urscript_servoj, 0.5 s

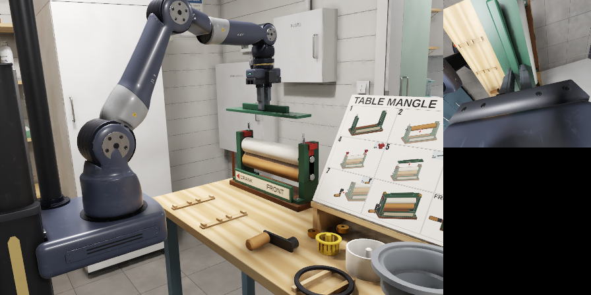R joints -5 39 54 0 88 94, 596 45 303, -1 0 -100, 100 1 -1, 14. Torso joints 514. Base. Camera -180 -878 430, 53 82 -21, 83 -55 -5
servoj([-0.0811, 0.6739, 0.9423, 0.0028, 1.5319, 1.6393])
rq_move(223)
set_torso([0.514])
set_base([0.000, 0.000, 0.0000])

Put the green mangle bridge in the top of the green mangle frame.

servoj([-0.0611, 0.7650, 0.9053, 0.0012, 1.4671, 1.6337])
rq_move(255)
